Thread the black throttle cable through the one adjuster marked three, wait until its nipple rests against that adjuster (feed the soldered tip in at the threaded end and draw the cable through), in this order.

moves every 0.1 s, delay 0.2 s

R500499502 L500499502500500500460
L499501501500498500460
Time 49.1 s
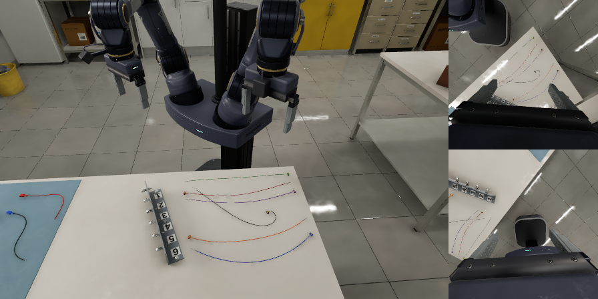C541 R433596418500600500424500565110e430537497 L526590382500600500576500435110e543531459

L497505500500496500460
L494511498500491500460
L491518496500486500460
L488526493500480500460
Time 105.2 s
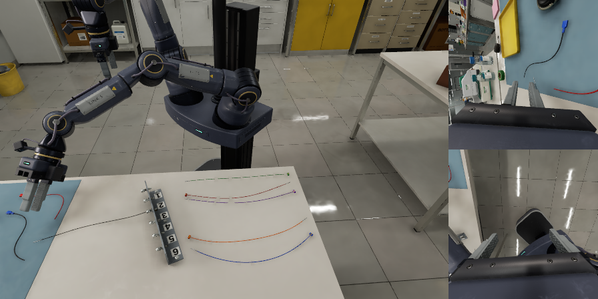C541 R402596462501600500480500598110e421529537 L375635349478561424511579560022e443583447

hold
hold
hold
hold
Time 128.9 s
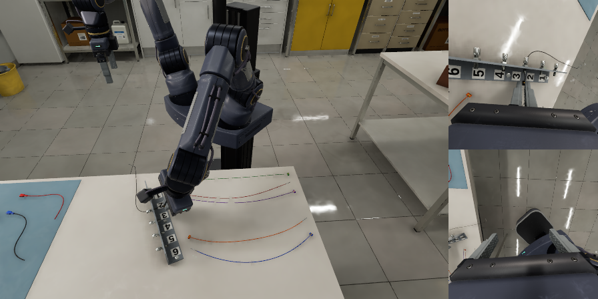C541 R402596461501600500480500598110e421529537 L460648362467591524457463582005e501553410

L503497501498501483500
L503497502497501483500
L503498502497501483500
L504498502498501483500
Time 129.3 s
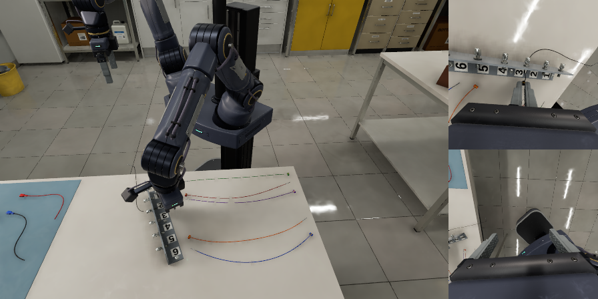C541 R402596461501600500480500598110e421529537 L461647361490597522450477583005e492553414

L504498501498501483500
L503498501498501485500
L502498501498500488500
L503498501499500493500
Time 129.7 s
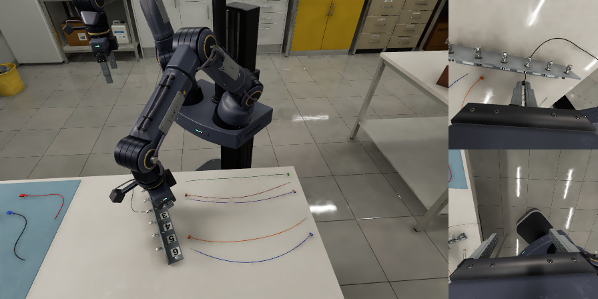C541 R402596462501600500480500598110e421529538 L462647362516597518447493585005e481557417

L504499502
L504499502
L505499502
L503499502500500500500
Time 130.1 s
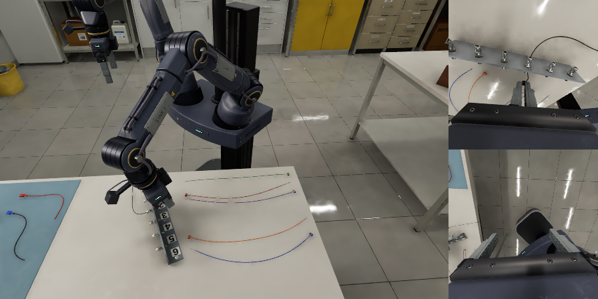C541 R402596462501600500480500598110e421529538 L463646362526595517447500585005e477559418

L503500502
hold
hold
hold
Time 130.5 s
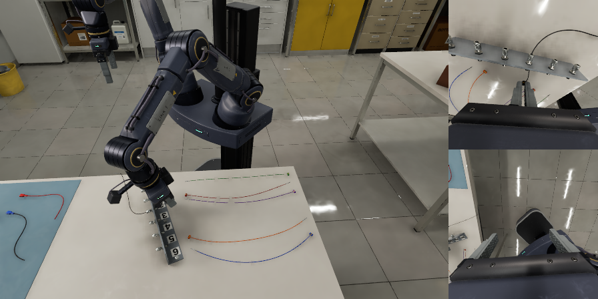C541 R402596462501600500480500598110e421529538 L464646362527595517447500585005e477558418

hold
hold
L500499501
hold
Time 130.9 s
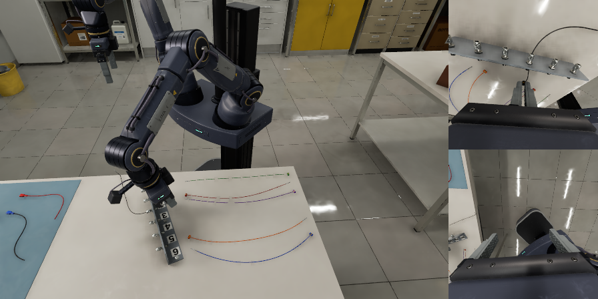C541 R402596462501600500480500598110e421529537 L464646362527595517447500585005e478558418

hold
hold
hold
hold
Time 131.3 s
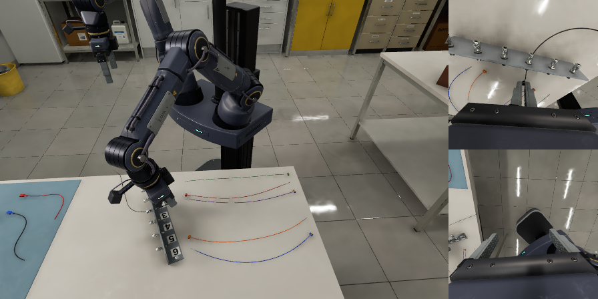C541 R402596462501600500480500598110e421529537 L464646362527595517447500585005e477558418

L501499501499501501500
L503499501498502503500
L504500502497502505500
L505500502497502506500
L506500502497503506500
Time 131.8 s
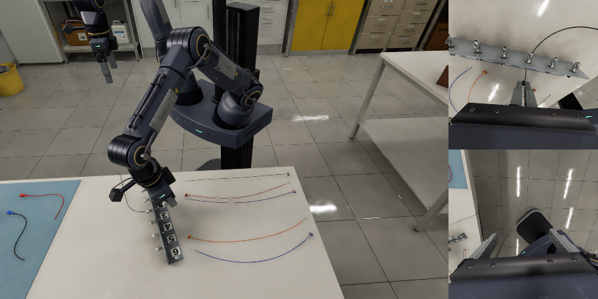C541 R402596462501600500480500598110e421529537 L464646362524596514449500586005e478557419

L506500502497503505500
L506500503497502505500
L506500503497503505500
L501500501501500499500
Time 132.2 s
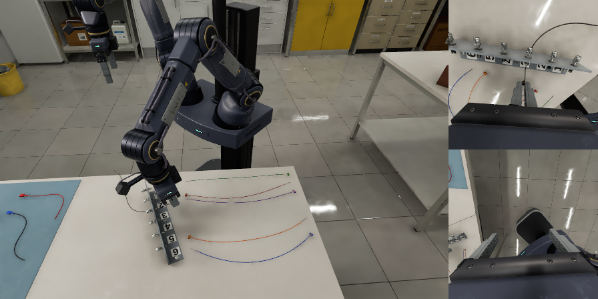C541 R402596462501600500480500598110e421529538 L466647363516598509452500588005e483552421

L500500500502499497500
L500500500
hold
hold
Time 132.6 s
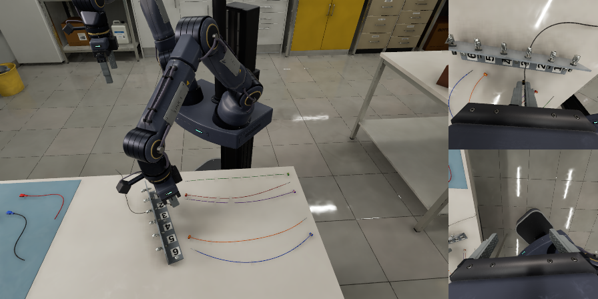C541 R402596461501600500480500598110e421529538 L466647363515599508453500588005e484551421

L501500501
L501499501
hold
hold
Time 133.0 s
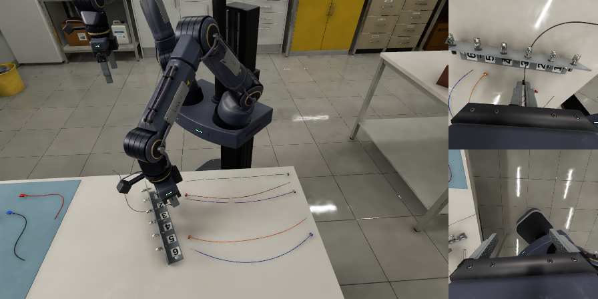C541 R402596462501600500480500598110e421529537 L466647363515599508453500588005e484551421

hold
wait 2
L501499501500500501490
hold
L503498501
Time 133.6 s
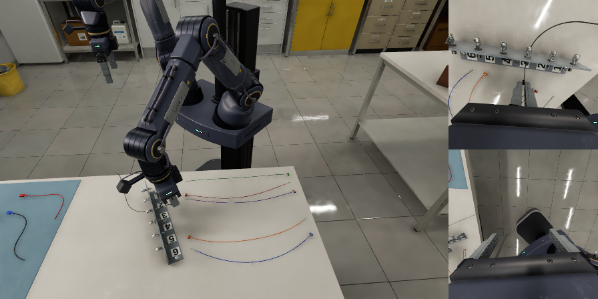C541 R402596462501600500480500598110e421529537 L466647363514599508453500588005e484551421

L504498502
L504498502
L505498502
L506498502
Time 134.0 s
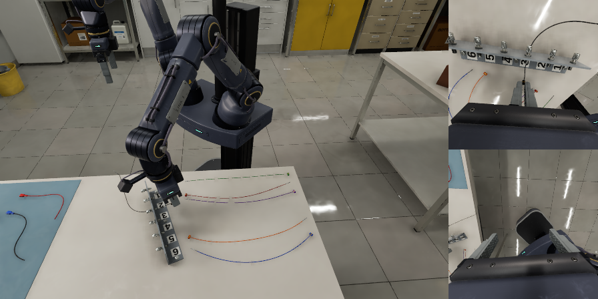C541 R402596461501600500480500598110e421529537 L466647363513599508453499588005e485550421

L506499503500500499500
L506499504
L508499504
L508500504
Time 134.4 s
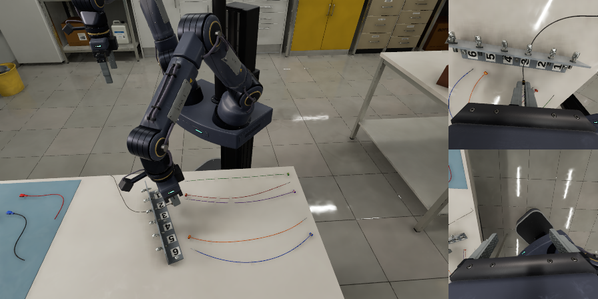C541 R402596461501600500480500598110e421529538 L467646363513599507453500588005e486549422

L509501505
L510500504
L503499502
L503499501
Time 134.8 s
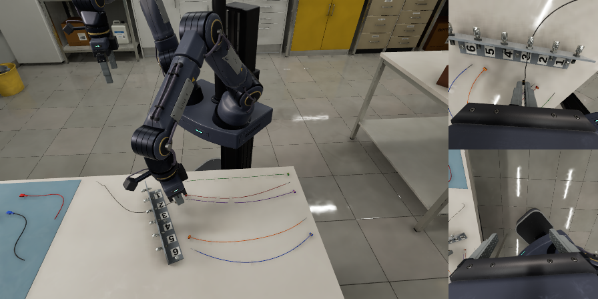C541 R402596462501600500480500598110e421529538 L469646364514599508453499588005e487548422

L503499502
L503499502
L503499502
hold
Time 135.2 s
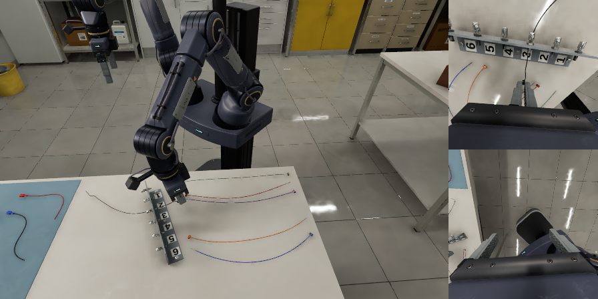C541 R402596462501600500480500598110e421529537 L470646365514599508453500588005e487548423

hold
hold
hold
hold
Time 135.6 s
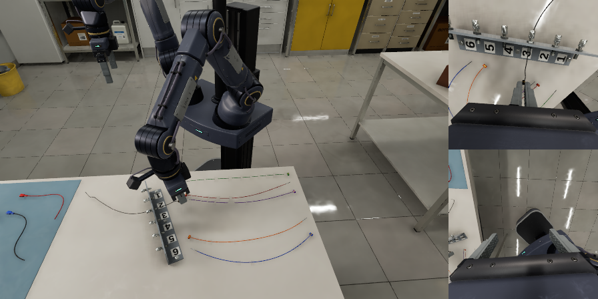C541 R402596462501600500480500598110e421529537 L471646365514599508453500588005e488548423

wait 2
L500499500500499499500
L498499500501498498500
L497499500502497497500
L496499499502496497500
L496499498501496497500
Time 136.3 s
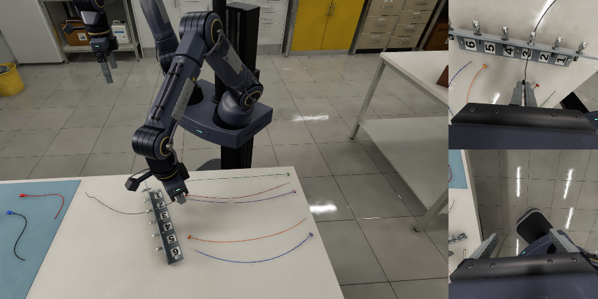C541 R402596462501600500480500598110e421529537 L470646365516598509451499587005e486549422

L496499499501496497500
L496499499502497496500
L497498499502497496500
L496499499502497497500
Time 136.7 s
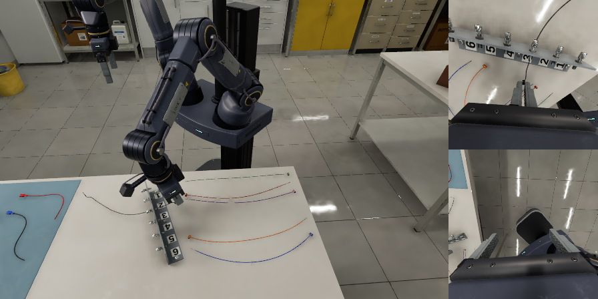C541 R402596462501600500480500598110e421529537 L468646364520597513446500584005e483552421

L496499499501497498500
L497499499
L497499499
L497499499
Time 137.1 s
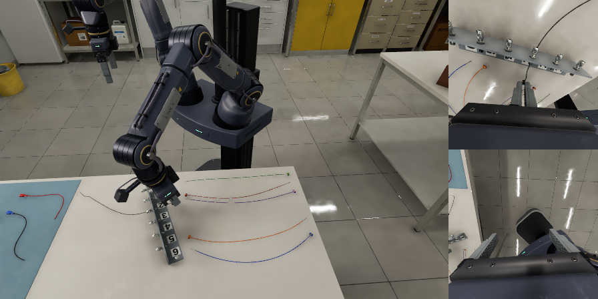C541 R402596461501600500480500598110e421529537 L466646363524596516443500582005e480555419

L497499499
L497500499
L496500499
L496499499
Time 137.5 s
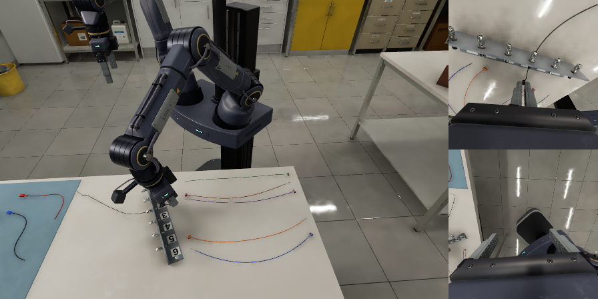C541 R402596462501600500480500598110e421529537 L465646362524596516443500582005e479557419

L497498499
L498499499
L498499499
L499499500
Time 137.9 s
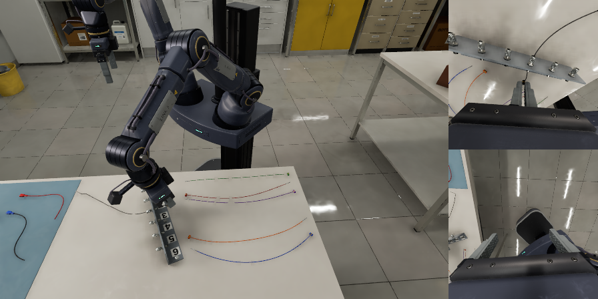C541 R402596462501600500480500598110e421529537 L463646362524596516443500582005e478558418

hold
hold
hold
hold
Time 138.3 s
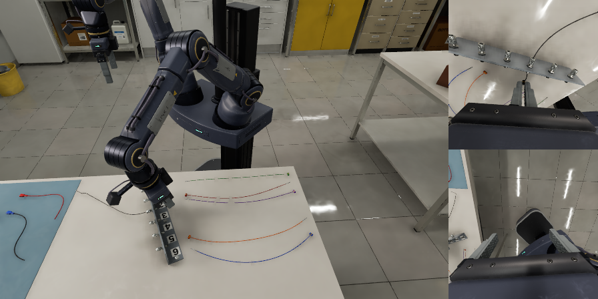C541 R402596462501600500480500598110e421529537 L463646361524596516443500582005e477558418

hold
hold
hold
L500499500
L499499500
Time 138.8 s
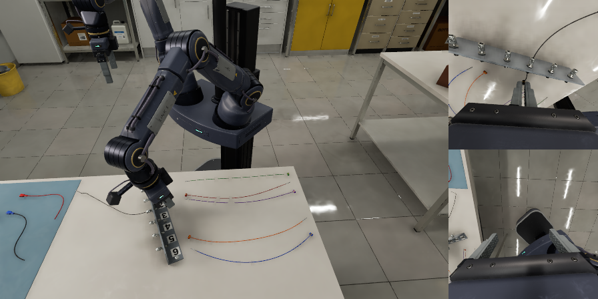C541 R402596462501600500480500598110e421529537 L463646361524596516443500582005e477558418

L499499499
L498499499
L498499499
L498499499
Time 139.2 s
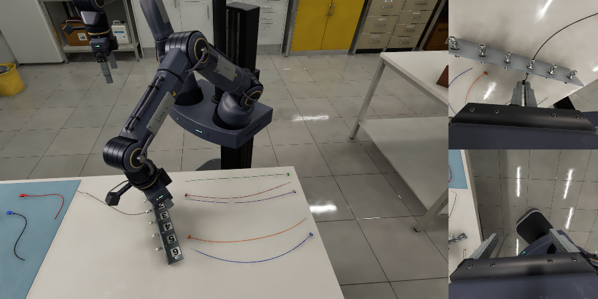C541 R402596462501600500480500598110e421529537 L462646361524596516443500582005e477559417

L498499499
L498499499
L498499499
L498499499
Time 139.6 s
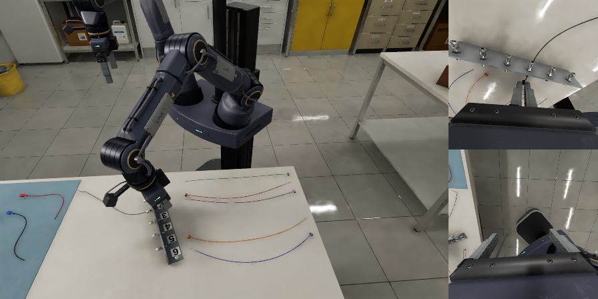C541 R402596462501600500480500598110e421529537 L461646360524596516443500582005e477560417

L497499499
hold
L498499500
L498499500
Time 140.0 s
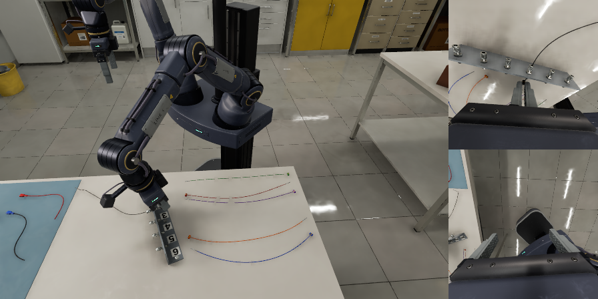C541 R402596462501600500480500598110e421529537 L460646359524596516443500582005e476561416

L498499500
L498499500
L498499500
L498499500
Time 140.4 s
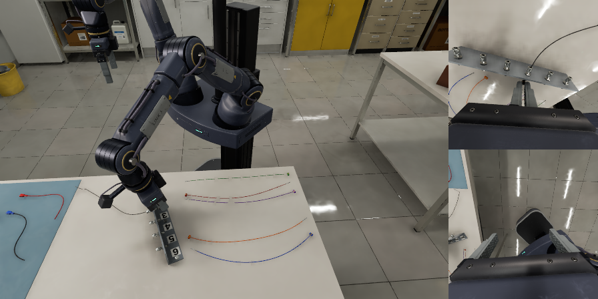C541 R402596462501600500480500598110e421529537 L459646359524596516443500582005e476561416

hold
L499499501
L499499500
L499499500
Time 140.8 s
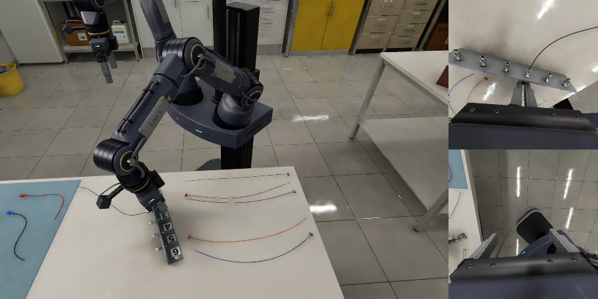C541 R402596462501600500480500598110e421529537 L458646359524596516443500582005e475562416

hold
hold
hold
hold
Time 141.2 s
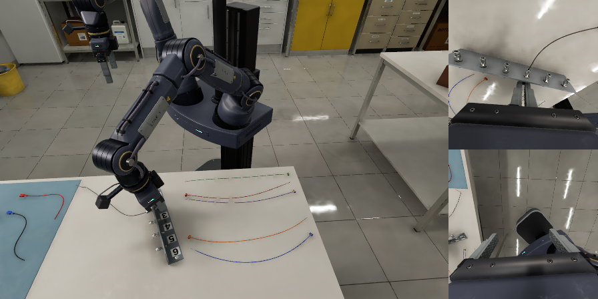C541 R402596462501600500480500598110e421529537 L457646359524596516443500582005e475562416

hold
L500499501500500500514
L500499501500500500511
hold
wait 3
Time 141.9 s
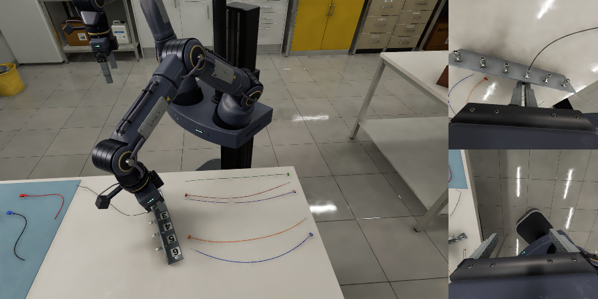C541 R402596462501600500480500598110e421529537 L457646359524596517443500582012e475562416

hold
hold
hold
hold
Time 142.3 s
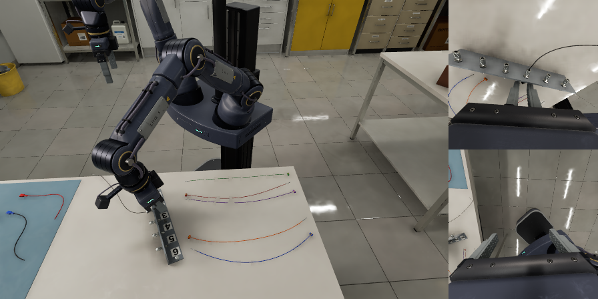C541 R402596462501600500480500598110e421529537 L457646359524596516443500582016e475562416

hold
hold
hold
hold
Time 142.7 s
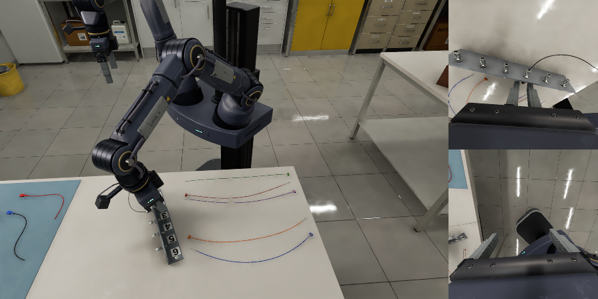C541 R402596462501600500480500598110e421529537 L457646359524596517443500582016e475562416

hold
L503499502
L506497503
L510493504498502503500
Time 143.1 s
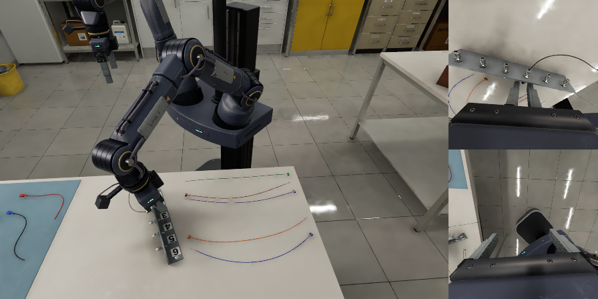C541 R402596462501600500480500598110e421529537 L457646359524596517443500582016e475562416

L513489506497504505500
L515484508495506508500
L516480508494508511500
L519477509494509512500
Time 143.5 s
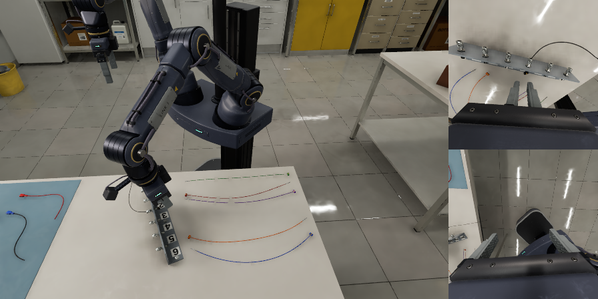C541 R402596462501600500480500598110e421529537 L462643361519597513446500584016e479556419

L521477510494508511500
L518480508495506508500
L512486506497503505500
L505493503499502503500
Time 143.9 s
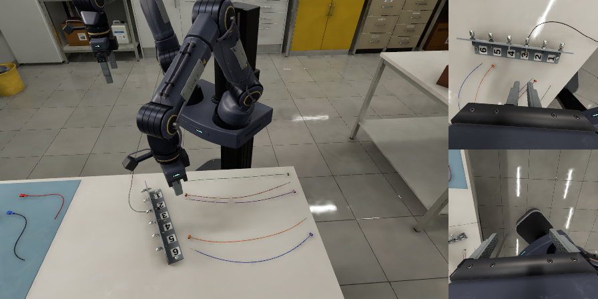C541 R402596462501600500480500598110e421529537 L470633365503600502457500590016e494542427

hold
hold
hold
hold
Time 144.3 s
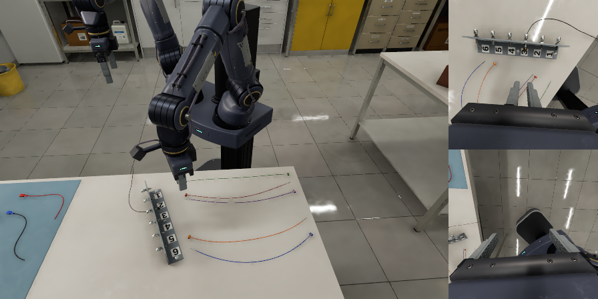C541 R402596461501600500480500598110e421529537 L472631365500600500459500591016e500538430

hold
hold
hold
hold
